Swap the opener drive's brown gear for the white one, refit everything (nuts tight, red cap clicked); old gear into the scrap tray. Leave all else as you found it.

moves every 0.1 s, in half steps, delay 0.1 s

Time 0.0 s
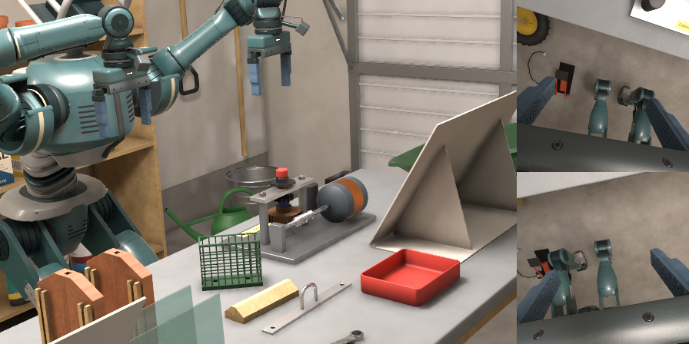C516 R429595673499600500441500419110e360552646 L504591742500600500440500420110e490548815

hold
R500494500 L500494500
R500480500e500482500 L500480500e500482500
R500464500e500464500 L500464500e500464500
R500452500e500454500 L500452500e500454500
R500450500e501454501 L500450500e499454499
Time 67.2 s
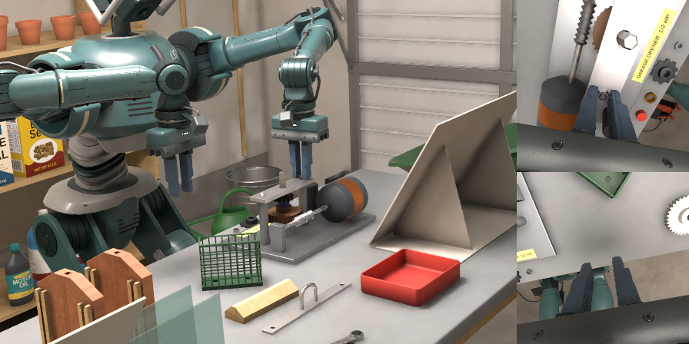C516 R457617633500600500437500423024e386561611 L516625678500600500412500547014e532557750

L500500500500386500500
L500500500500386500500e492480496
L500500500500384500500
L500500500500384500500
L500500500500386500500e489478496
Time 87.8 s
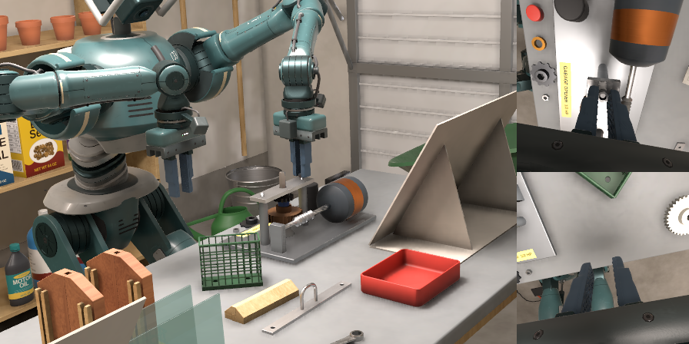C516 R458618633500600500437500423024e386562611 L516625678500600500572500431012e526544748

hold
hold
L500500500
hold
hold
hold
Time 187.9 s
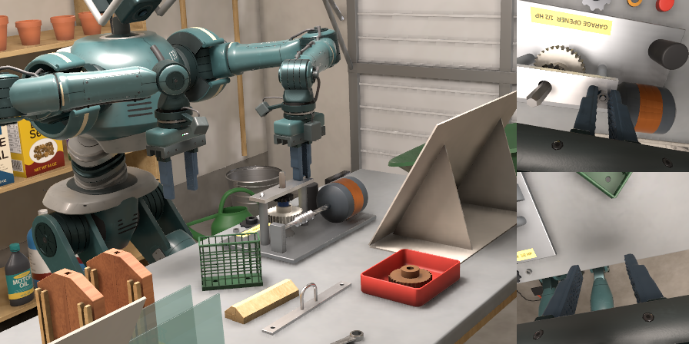C516 R458617633500600500437500422052e386563611 L516626678500600501577500564014e534569750

L500502500500566500507
L498502501501516502500
L498502501500456500500
L498500501500410500500e500490503
L502502499500390500500
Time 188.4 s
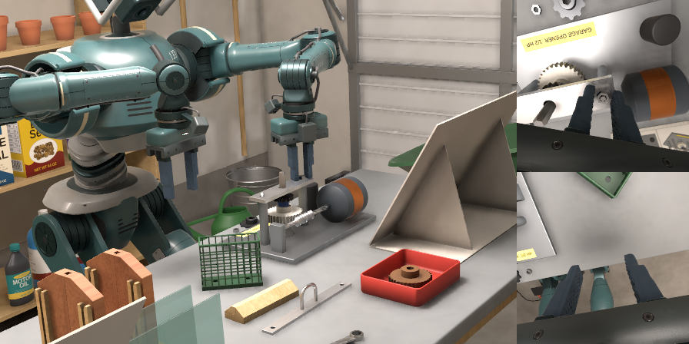C516 R458617633500600500437500422052e386563611 L516626678500600500587500550021e534570750

L502500499499386498500
L500500500499386498500e500492503
L501500502500386500500
L500500500500386500500e498488497
L502500499502384499500
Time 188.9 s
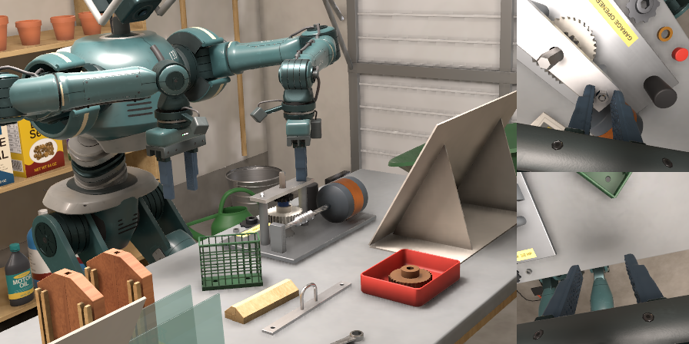C516 R458617633500600500437500422052e386563611 L516626678499600500502500600021e534568751

L502500499502386499500
L500500500500386500500e500494503
L500500500499386498500
L500500500499386498500e497484500
L500500500500386500500
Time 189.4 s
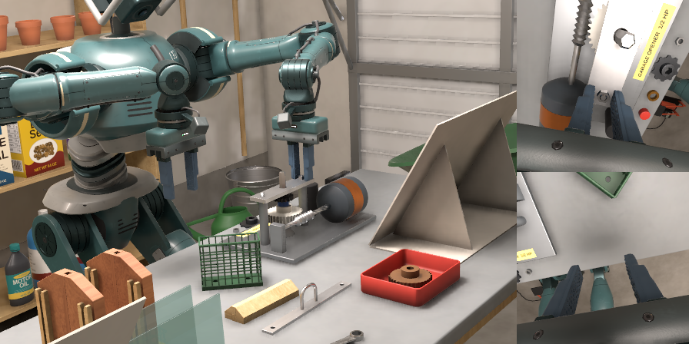C516 R458617633500600500437500422052e386563611 L516626678500600500415500552021e534565751

L500500500500386500500
L500500500500386500500e498492497
L500500500500386500500
L500500500500386500500e496484498
L500500500499386498500
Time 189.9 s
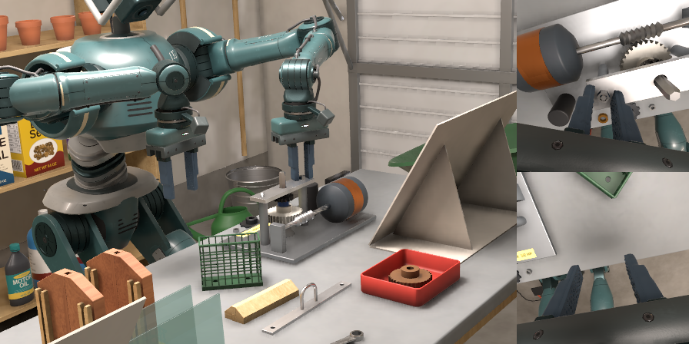C516 R458617633500600500437500422052e386563611 L516626678499600500412500453021e533563750

L500500500500386497500
L500500500500394500479
L500500500500430500500e497490500
L500500500500478500500
L500500500500538500500
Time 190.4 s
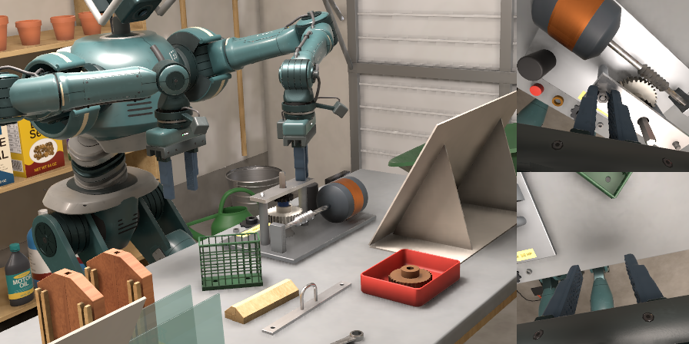C516 R458617633500600500437500422052e386563611 L516626678500600500475500403014e533560750

L500500500500584500500
L500500500500606500500e503510500
L500500500501610502500
L500500500501610502500
L500502500501610502500e502510499
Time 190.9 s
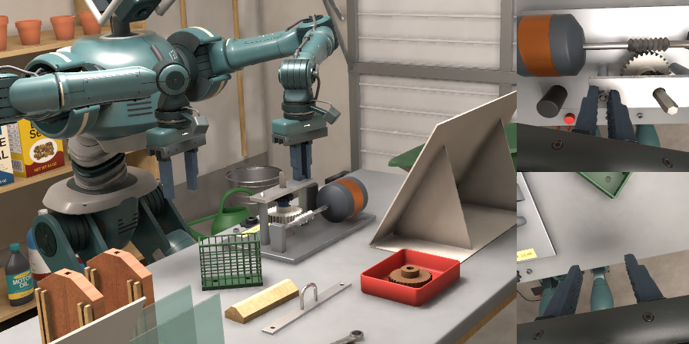C516 R458617633500600500437500422052e386563611 L516626678500600500413500450013e533562750

L500502500500610500500
L500502500500610500500
L501502502501610502500e502510499
L501502502501610502500
L501502502500610500500
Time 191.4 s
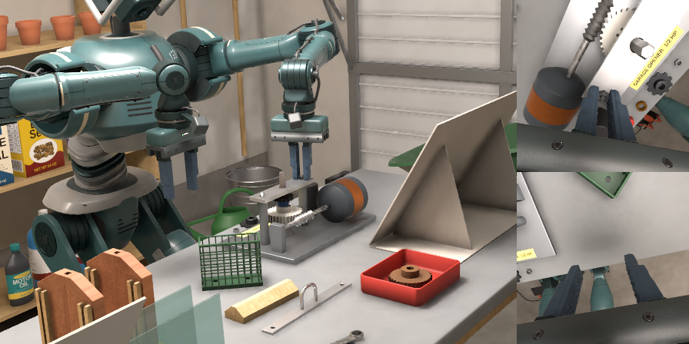C516 R458617633500600500437500422052e386563611 L516626678500600500411499546012e534565750

L501502502500604500500e501506502
L501502502500566500500
hold
L501502502501504502500
hold
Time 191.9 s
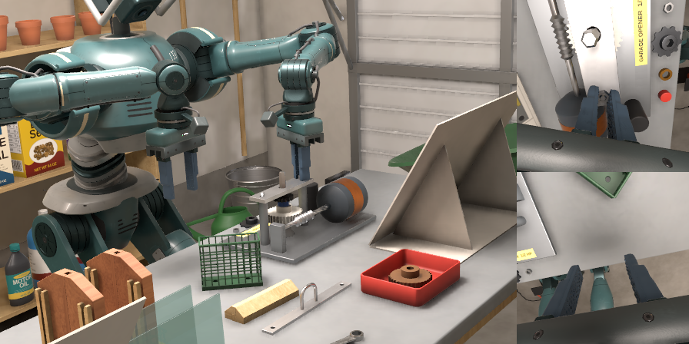C516 R457617633500600500437500422052e386563611 L516626678500600500453500588012e534566751

hold
L501502502500518500500
L501502502500536500500
L501502502502546499500
L501502502502546499500
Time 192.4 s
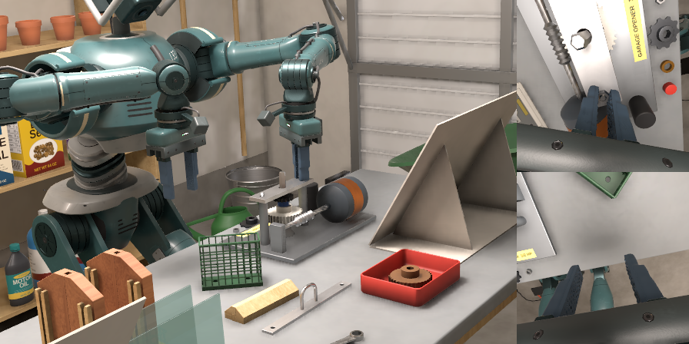C516 R458617633500600500437500422052e386563611 L516626678500600500468500595012e534567751

L500502500500546500500
L500502500500546500500
L500502500501546502500e500498500
L500502500501546502500
L500502500500546500500
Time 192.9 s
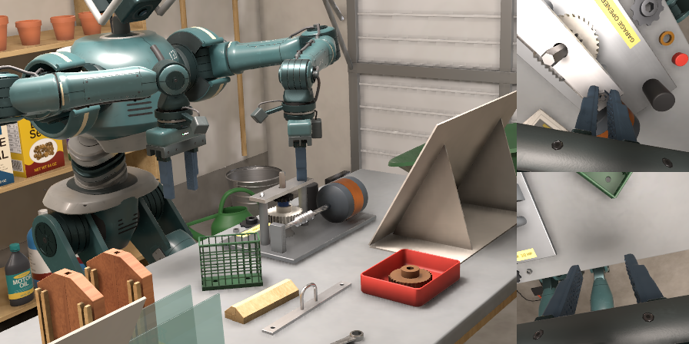C516 R458617633500600500437500422052e386563611 L516626678500600500510500600012e534568751

L500502500500544500500
L500502500500534500500
L500502500500522500500
L500502500500516500500
L500502500500516500500
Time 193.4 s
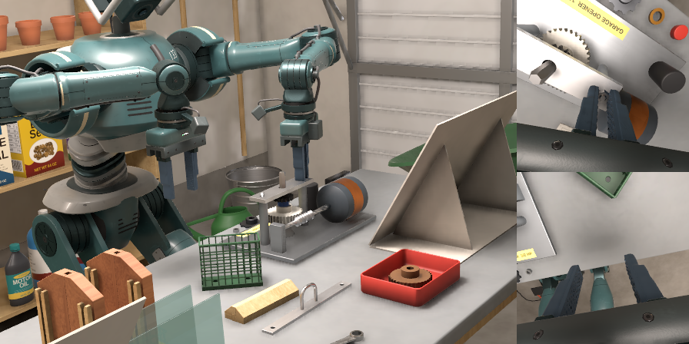C516 R458617633500600500437500422052e386563611 L516626678500600500539500592012e534568751

L500502500500516500500
L500502500500516500500
L500502500500526500500
L500502500500540500500e499496498
L500502500501546502500
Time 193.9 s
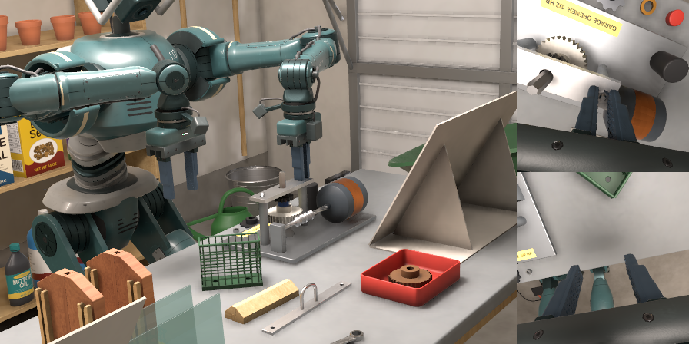C516 R458617633500600500437500422052e386563611 L516626678500600500557500582012e535569751

L500502500501546502500
L500502500500546500500
L500502500500546500500
L500502500500546500500
L500502500500542500500
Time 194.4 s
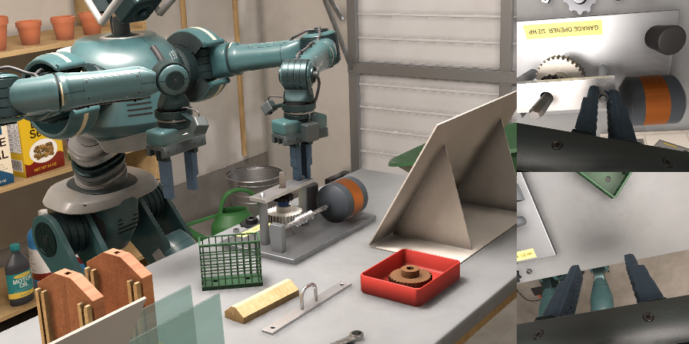C516 R458617633500600500437500422052e386563611 L516626678500600500586500552012e535569751

L500502500500528500500
hold
hold
hold
L501502502500498500510
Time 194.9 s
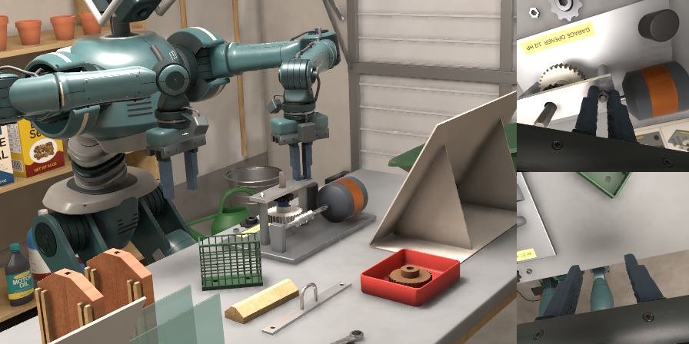C516 R458617633500600500437500422052e386563611 L516626678500600500593500537012e535570751

L501502502500488500509
L497502500500452500500e499492498
L497502500502412499500
L500502497502390499500
L503502498500386500500e499494498
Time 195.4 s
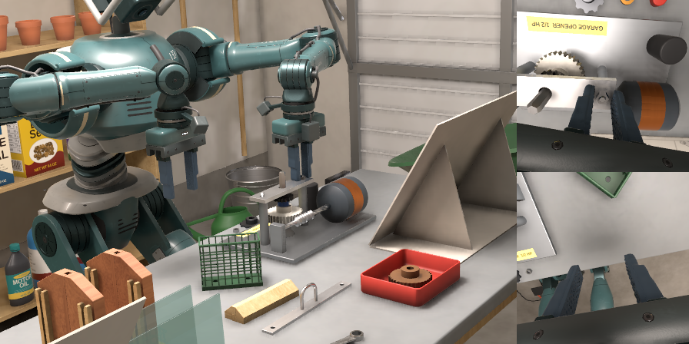C516 R457617633500600500437500422052e386563611 L516626678500600501569500572021e534569751

L502502499499386498500
L503502500500386497500e498488501
L503502500500386500500
L503502500500386500500
L502502499502386499500e498490497
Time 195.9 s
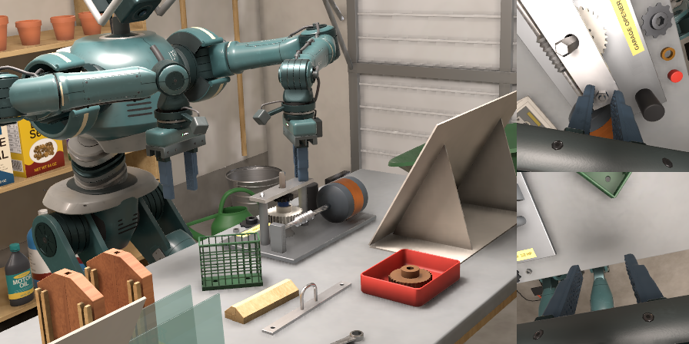C516 R457617633500600500437500422052e386563611 L516626678499600500473500596021e534567751

L500502500502394499479
L500502500500430500500
L501502502500470500500
hold
hold
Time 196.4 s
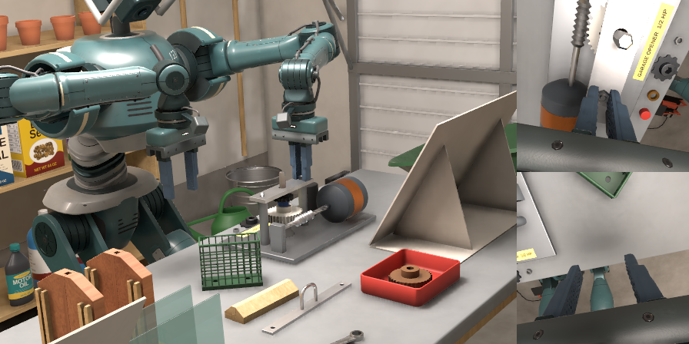C516 R458617633500600500437500422052e386563611 L516626678500600500421500562013e534566751

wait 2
L501502502500518500500
L501502502500536500500
L501502502500546500500
L500500500500492500500
hold
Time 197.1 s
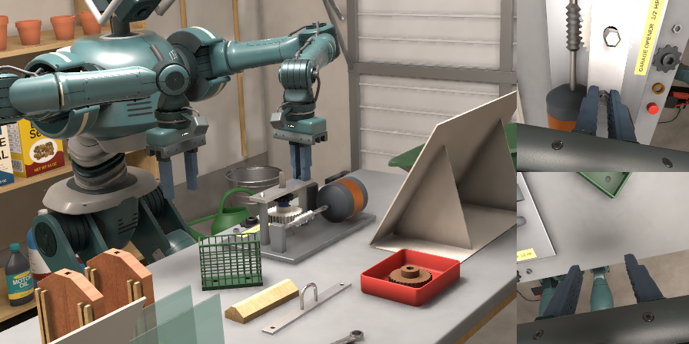C516 R457617633500600500437500422052e386563611 L516626678500600500434500576012e534566751

hold
hold
hold
L500500500500508500500
L500500500500516500500
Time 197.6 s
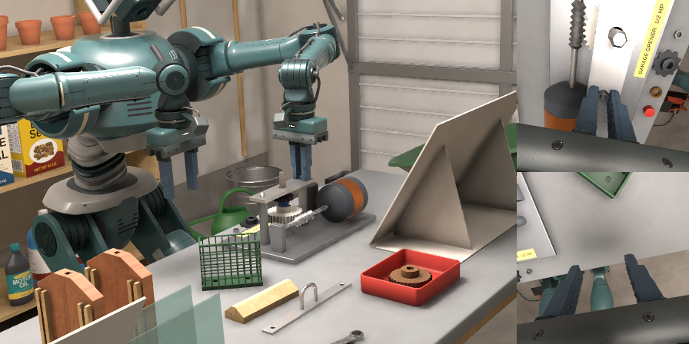C516 R458617633500600500437500422052e386563611 L516626678500600500427500568012e534567751

L500500500500522500500
L500500500500522500500
L500500500500522500500e499494498
L500500500500524500500
L500500500500524500500
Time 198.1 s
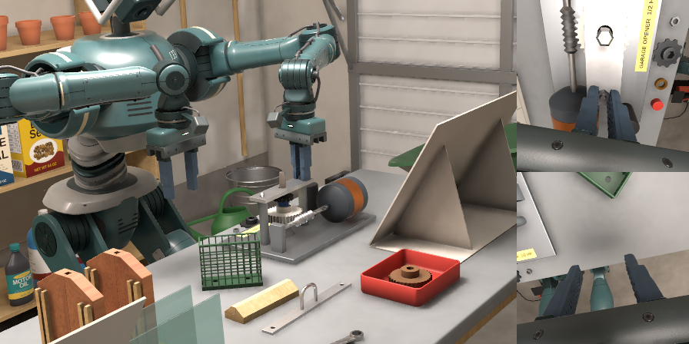C516 R458617633500600500437500422052e386563611 L516626678500600500440500580013e534567751

L500500500500522500500
L500500500500522500500
L500500500500522500500
L500500500500514500500
hold
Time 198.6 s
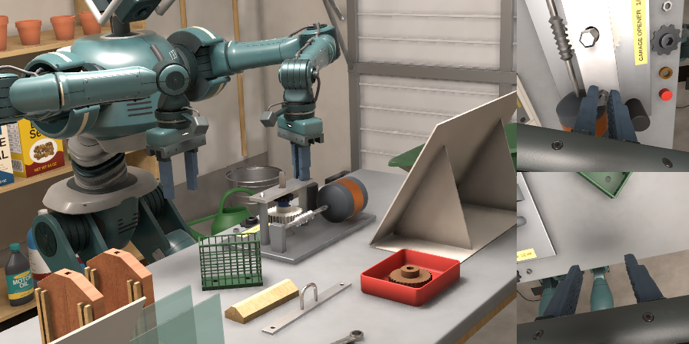C516 R458617633500600500437500422052e386563611 L516626678500600500456500590013e534567751

hold
L500500500500502500510
hold
hold
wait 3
R508508517500498500472 L500482500
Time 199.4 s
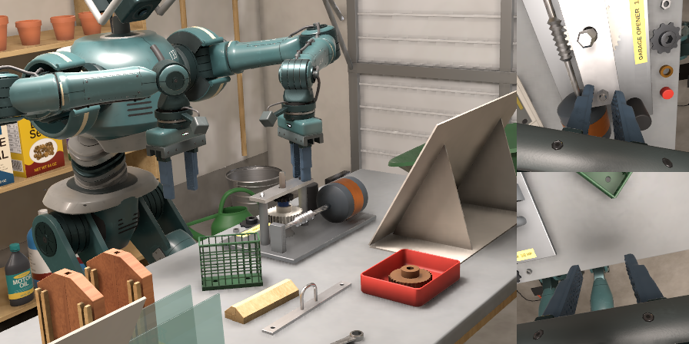C516 R458617633500600500437500422052e386563611 L516626678500600500457500590023e534567751

R517516537500494500500 L501464504500498500500
R529526562500490500500 L509458518500490500500
R537534578500488500500 L519468536500480500500
R543540589500486500500 L528480554500472500500
R545540592500484500500e591502514 L532490566500466500500e516490572
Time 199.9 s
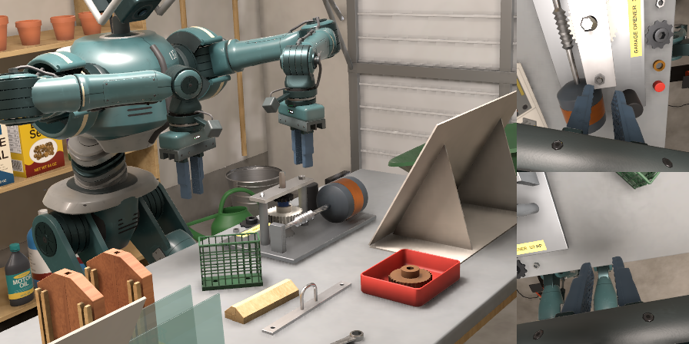C516 R463623645500600500442500419024e396563611 L518619681500600500450500587023e535564755

R544540593502484499500e596502521 L535496572500462500500e512492575
R544540593502486499500 L535496572500462500500e510496579
R542542592502486499500 L535496572501462502500e506500575
R541544587500486500500 L535496572501462502500
R535552572500488500500 L535496572500462500500
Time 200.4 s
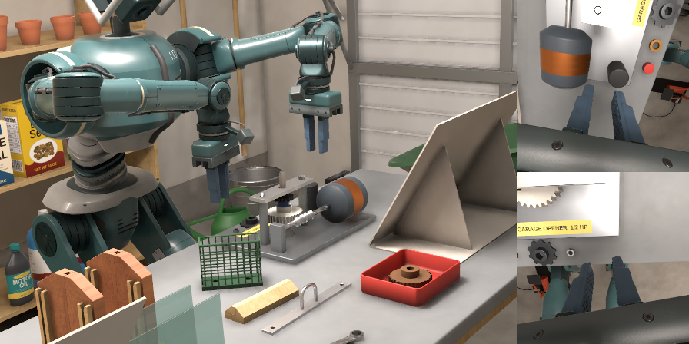C516 R474633669500600500454500411024e422565617 L527617700500600499425500566023e538562774

R524558552502492499500 L535496572502462499500
R512554528502496499500 L535496572503462500500
R505542509 L535496572501462502500
R501524502 L535496572500462500500
R500508500 L535494572500464500500e481506566
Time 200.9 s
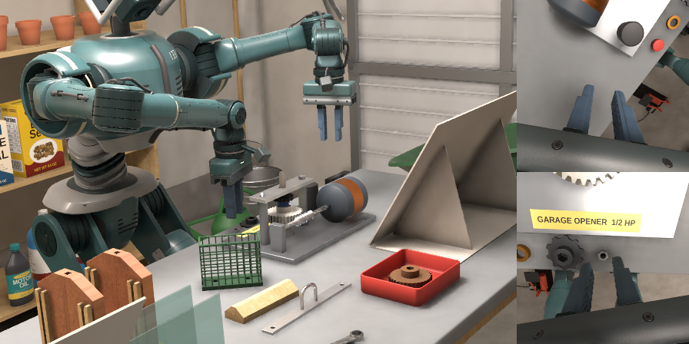C516 R480647681500600500459500409024e435573624 L536616719499600500407500536023e536565794

L533494571502464499500e479504563
L531496567502466499500e478506556
L527498553500472500500
L519498536500476500500
L509498518500458500500
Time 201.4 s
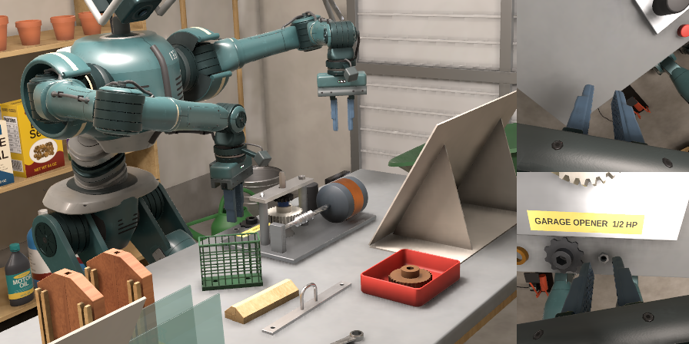C516 R480648681500600501459500409024e435574624 L545615736500600500400500505023e531567810

L502500506502434499500
L500500500503422500500
L500500500500420500500
L500500500500418500500e498492501
L500500500500424500500
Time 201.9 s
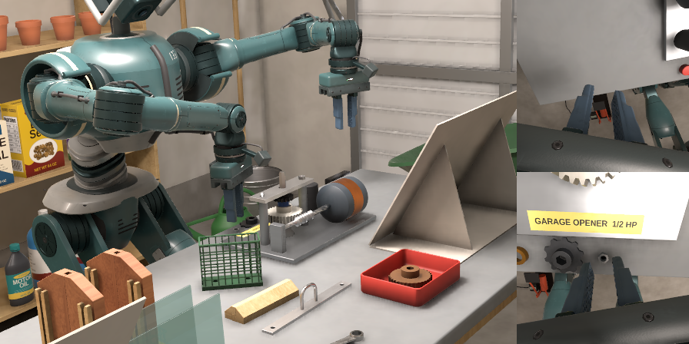C516 R480648681500600501459500409024e435574624 L546614738500600500413500451023e530568812

L500500497500452500500
L500502500500482500500
L500500500
hold
hold
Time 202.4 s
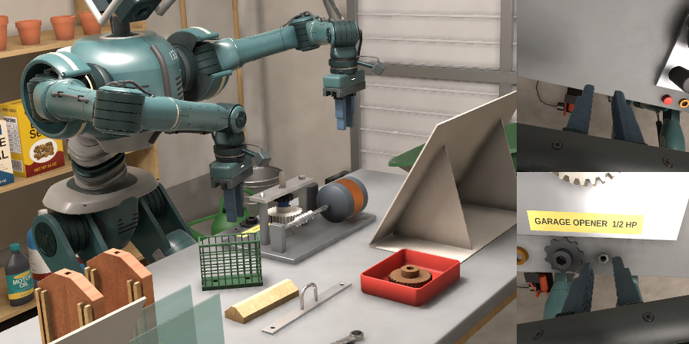C516 R480648681500600501459500409024e435574624 L546615738500600500437500423023e530567812

hold
hold
R498500501
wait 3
R500514500
R502528499
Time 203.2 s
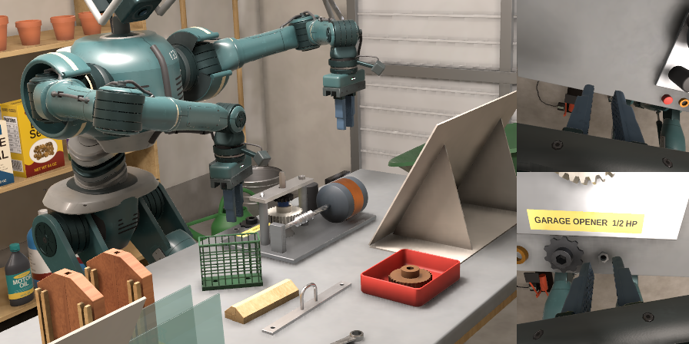C516 R480648681500600501459500409024e435574624 L546614738500600500436500423023e530566812

R502534499
R500530500
R499518498499502498500
hold
R502500499
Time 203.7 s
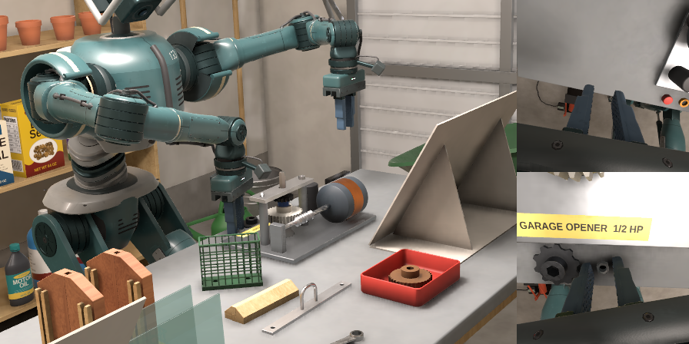C516 R480655681500600500459500409024e435578624 L546615738500600500436500423023e530567812

R500500500500500500476
hold
R500500500
hold
hold
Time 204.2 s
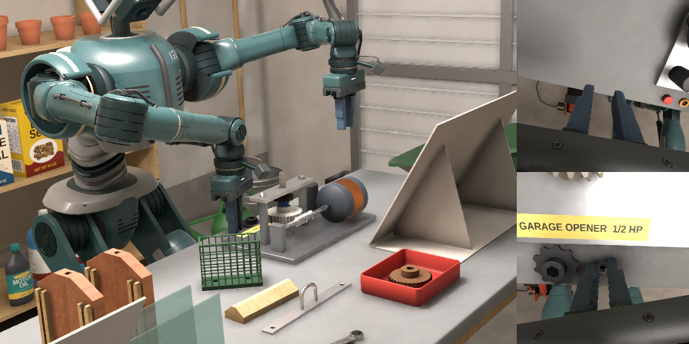C516 R480655680500600500459500409012e435577624 L546615738500600500436500423023e530567812

hold
R500482500
R500462500
R500444497
R502434493
R511428481e485456494
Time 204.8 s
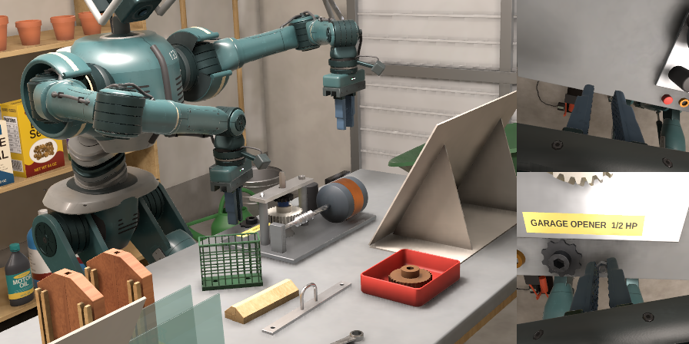C516 R480648680501600500459500409012e434574624 L546615738500600500436500423023e530567812

R518432465e482460494
R529438446e477468490
R538444432
R540448425
R540448425
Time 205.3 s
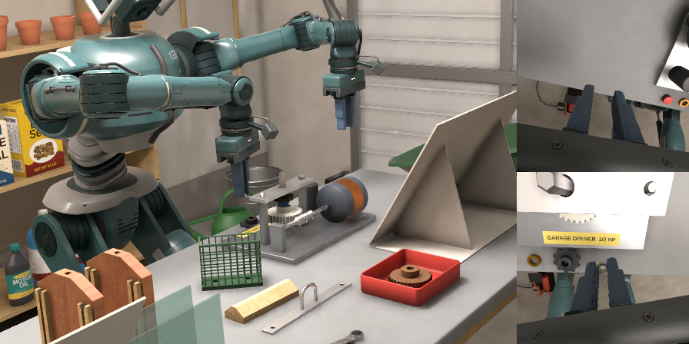C516 R486631669500600500459500409012e429565621 L546615738500600500436500423023e530566812

R536452433
R531460442
R522474460
R513488474
R507496489
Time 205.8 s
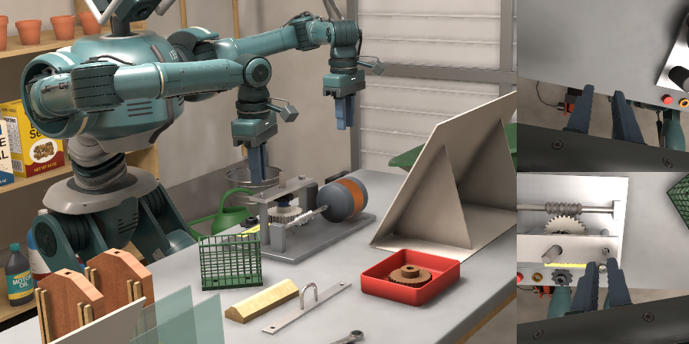C516 R494619653500600500459501409012e427562621 L546615738500600500436500423023e530566812

hold
R500500500
hold
hold
R500514500
R500526503
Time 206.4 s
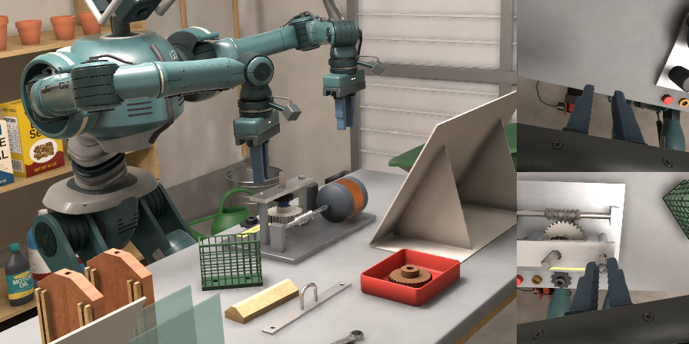C516 R495619652500600500459500409012e427562621 L546615738500600500436500423023e530566812

R500528503
R498520501
R500516500
R500514500
R500510500
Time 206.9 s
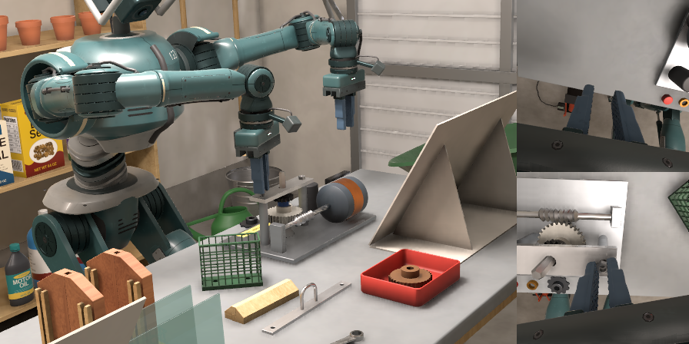C516 R495625652500600500459500409012e427564620 L546614738500600500436500423023e530566812

hold
hold
R500504500501546502500e502492503
R500504500501592502500
R500504500501614502500
R500504500501616502500
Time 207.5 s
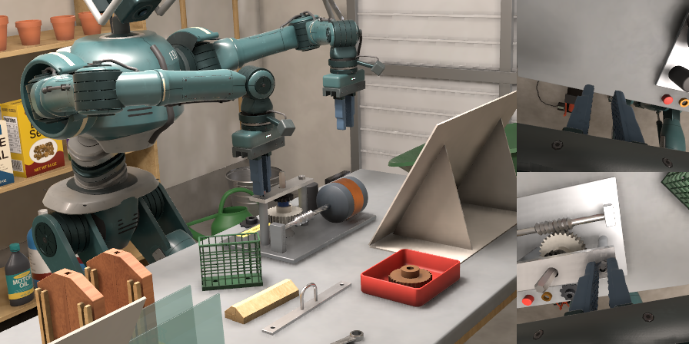C516 R495625652500600500432500426012e428564621 L546615738500600500436500423023e530567812

R500504500501616502500
R500504500501616502500e500486503
R500504500500616500500
R500504500500616500500
R500504500501616502500
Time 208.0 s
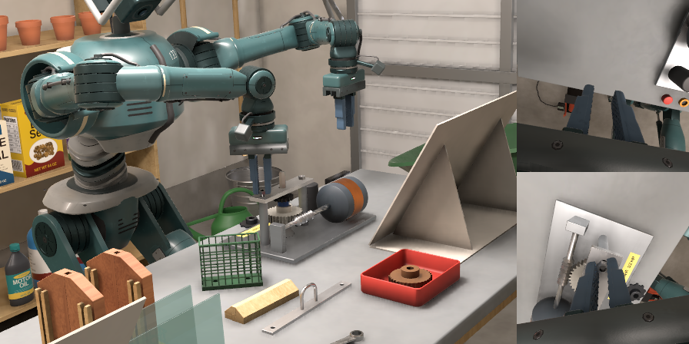C516 R495625652500600500402500521012e428561621 L546614738500600500436500423023e530566812

R500504500501616502500e501486504
R500504500500616500500
R500504500500616500500
R500504500503616500500
R500504500503616500500e501480507
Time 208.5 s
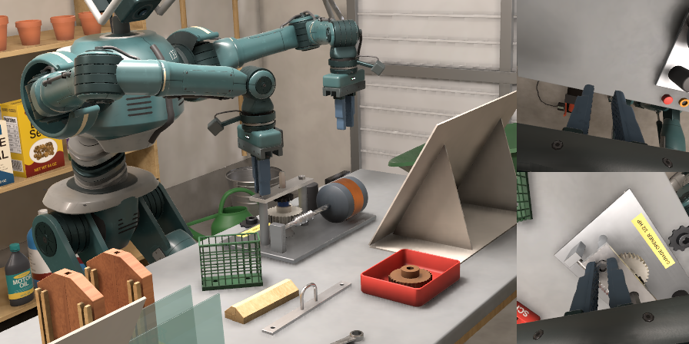C516 R496625652500600500469500595012e428558622 L546614738500600500436500423023e530566812

R500504500501616502500
R500504500500616500500
R500504500500616500500
R500504500501616502500
R500504500501616502500
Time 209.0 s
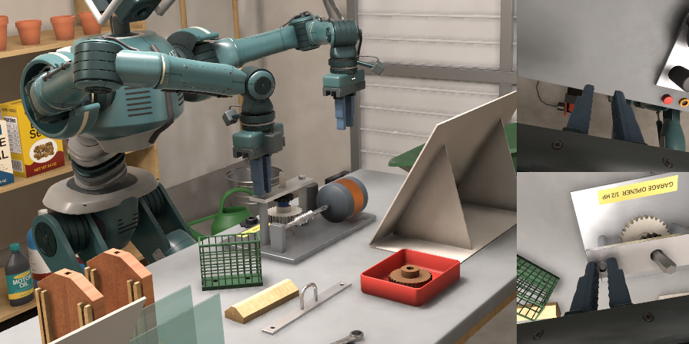C516 R495625652500600500567500574012e428553624 L546614738500600500436500423023e530566812

R500504500501616502500
R500504500500616500500e503476513
R498504501500608500510
R500504500500568500509
R500502500500518500500
